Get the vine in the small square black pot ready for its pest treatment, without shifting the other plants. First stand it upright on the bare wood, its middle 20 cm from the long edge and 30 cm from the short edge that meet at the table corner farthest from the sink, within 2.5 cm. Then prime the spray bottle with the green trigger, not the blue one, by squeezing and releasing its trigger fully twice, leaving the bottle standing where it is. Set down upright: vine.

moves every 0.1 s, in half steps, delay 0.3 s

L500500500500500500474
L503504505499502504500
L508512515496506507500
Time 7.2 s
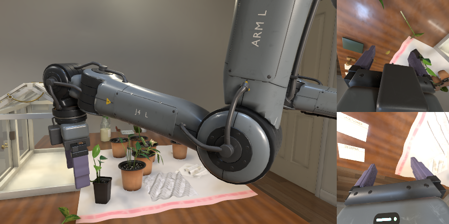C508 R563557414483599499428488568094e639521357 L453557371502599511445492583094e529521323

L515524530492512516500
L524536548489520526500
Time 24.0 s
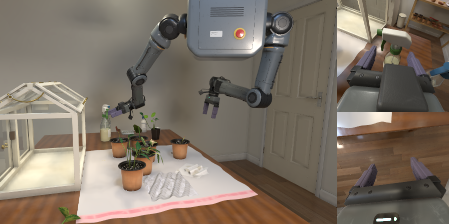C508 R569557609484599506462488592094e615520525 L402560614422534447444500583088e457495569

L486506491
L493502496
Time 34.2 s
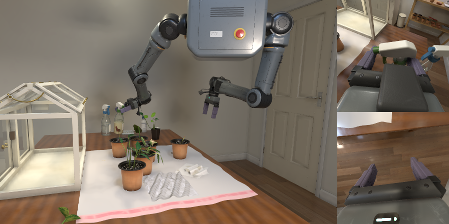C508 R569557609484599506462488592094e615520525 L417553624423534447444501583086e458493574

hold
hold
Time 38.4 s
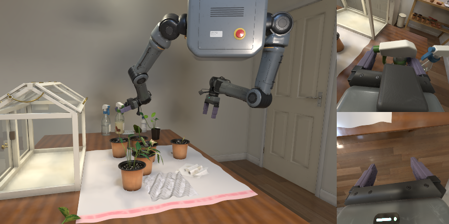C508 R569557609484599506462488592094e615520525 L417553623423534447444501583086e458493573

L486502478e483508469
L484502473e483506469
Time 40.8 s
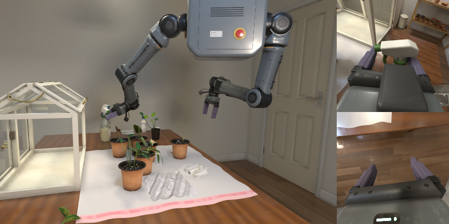C508 R568557609484599506462488592094e615520525 L399561600423534447443500582086e446495552

L490504516
L492504516
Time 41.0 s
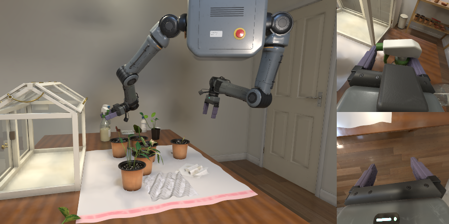C508 R569557609484599506462488592094e615520525 L398561602423534447443500582086e447495554

L494506517
L494506517
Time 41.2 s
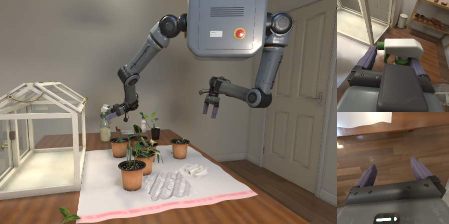C508 R569557609484599506462488592094e615520525 L397562603423534447443500582086e449495556

L495504515
L496502513
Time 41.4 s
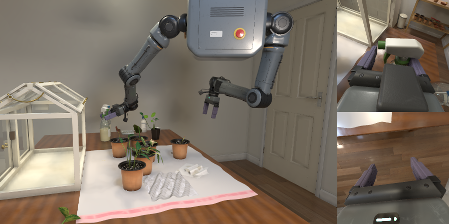C508 R568557609484599506462488592094e615520525 L396562605422534447443500582086e450495559

L496502513
L496504511
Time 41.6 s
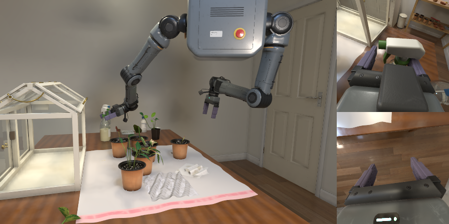C508 R569557609484599506462488592094e615520525 L396563607422534447444500583086e451495560

L497502508
L499502504
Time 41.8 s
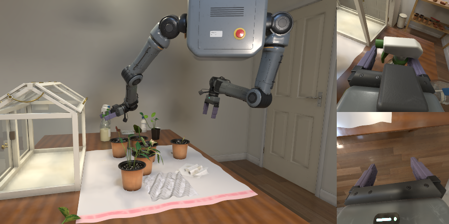C508 R569557609484599506462488592094e615520525 L395563608422534447443500582086e452495563

L499500504
L499500502
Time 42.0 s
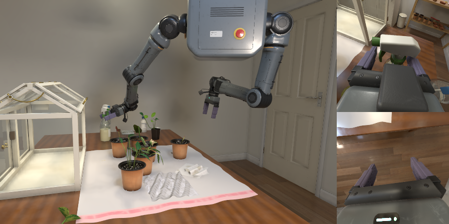C508 R569557609484599506462488592094e615520525 L395564609423534447443500583086e453495565

hold
hold
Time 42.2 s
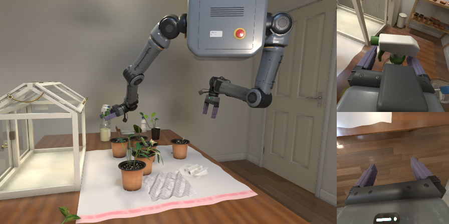C508 R569557609484599506462488592094e615520525 L395564610423534447444500583086e453495565

hold
L498500499500500500508
hold
L500500500
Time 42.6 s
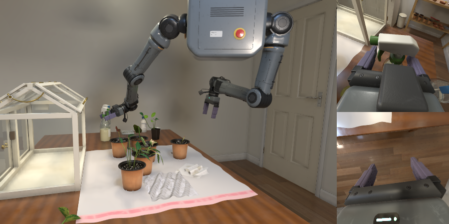C508 R569557609484599506462488592094e615520525 L395564610422534447444500583086e453495565

hold
hold
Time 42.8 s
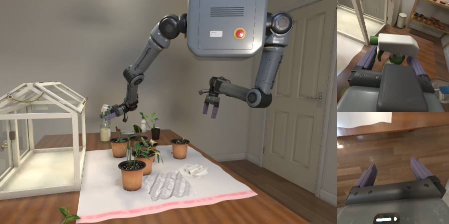C508 R569557609484599506462488592094e615520525 L394564610422534447444500583086e453495565

hold
hold
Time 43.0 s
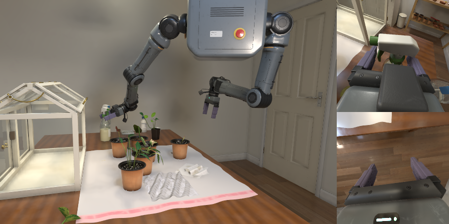C508 R569557609484599506462488592094e615520525 L395564610422534447444500583094e453495565

L503500503
L508500509
L520500517
L532498525
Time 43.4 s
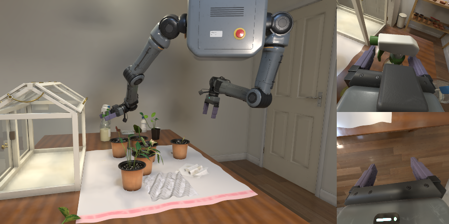C508 R568557609484599506462488592094e615520525 L395564610422534447444500583094e454495565

L544498532
L552494534
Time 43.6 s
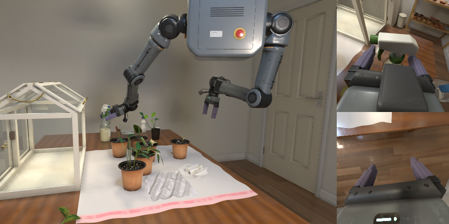C508 R568557609484599506462488592094e615520525 L396564611422534447444500583094e455495567

L556490536
L554488533
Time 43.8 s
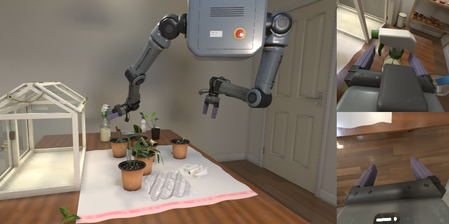C508 R568557609484599506462488592094e615520525 L399564613422534447444500583094e456495568

L542490525
L527492515
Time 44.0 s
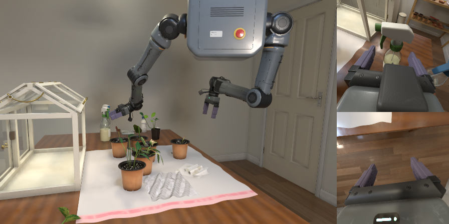C508 R569557609484599506462488592094e615520525 L406563618422534447444500583094e460495572

L513496506
hold
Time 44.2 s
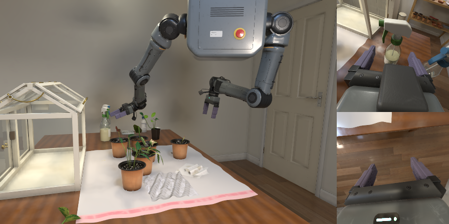C508 R569557609484599506462488592094e615520525 L412561622422534447444500583094e462495574

L500500500
hold
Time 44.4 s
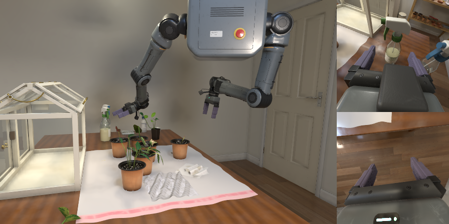C508 R569557609484599506462488592094e615520525 L414561623422534447444500583094e463495575

hold
hold
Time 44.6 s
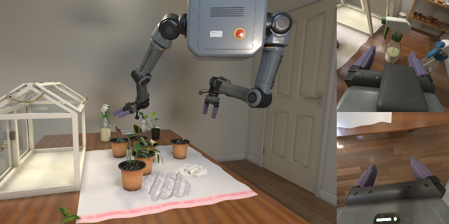C508 R569557609484599506462488592094e615520525 L414561623422534447444500583094e463495575

hold
hold
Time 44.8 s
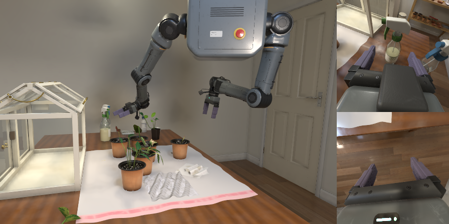C508 R569557609484599506462488592094e615520525 L414561623422534447444500583094e463495575

hold
hold
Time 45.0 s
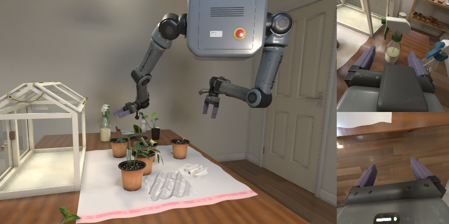C508 R569557609484599506462488592094e615520525 L414561623422534447444500583094e463495575

hold
hold
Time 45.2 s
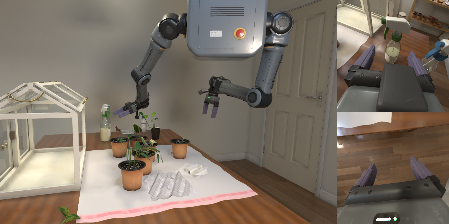C508 R569557609484599506462488592094e615520525 L414561623422534447444500583094e463495575

done
